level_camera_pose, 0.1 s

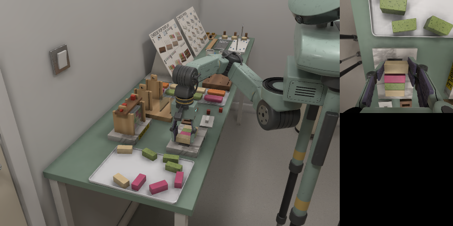R 52 635 948, 0 100 0, -94 0 33, 55. Base. Camera 694, 0 49 87, 100 0 0
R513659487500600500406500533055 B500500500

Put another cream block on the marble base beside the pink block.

R513660488500600500405500532054
